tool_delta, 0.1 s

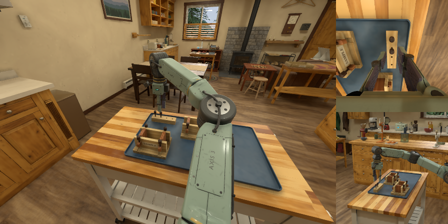R -42 353 597, 0 100 0, 24 0 97, 30. Base. Camera 1370, 0 55 84, 100 0 0

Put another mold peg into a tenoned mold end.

R500500512500500500500
